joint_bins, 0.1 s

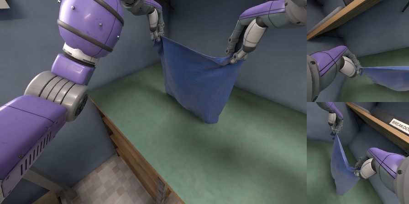R joints 112 46 -41 127 58 -107 56, 507 -164 315, 25 1 -97, 97 4 25, 0, tips 15 42 123, 21 55 125, 4 52 124, -12 49 122. L joints 107 10 -28 81 39 -90 23, 671 30 313, 18 -23 -95, -93 27 -24, 0, tips 15 -43 122, 21 -55 125, 4 -55 124, -12 -52 122. Torso joints 350. Base. Head 5 42. Camera 192 7 436, 74 7 -67, 9 -100 0

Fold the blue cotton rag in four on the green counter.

124 126 131 127 126 126 126 0 128 128 128 128 128 128 128 128 128 128 128 128 127 126 130 126 127 127 126 0 128 128 128 128 128 128 128 128 128 128 128 128 135 128 128 128 128 128
